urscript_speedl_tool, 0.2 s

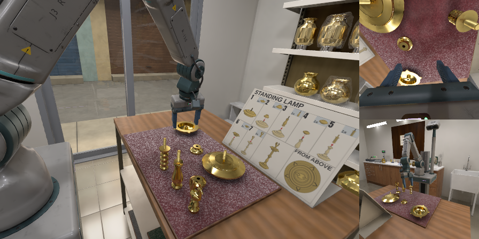R 39 289 636, 0 96 27, -95 8 -30, 78. Camera 447, 2 40 92, 100 -6 0

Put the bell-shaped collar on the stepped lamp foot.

speedl(in_tool([0.053, -0.142, 0.166, -0.03, -0.16, 0.71]), a=5)
rq_move(74)
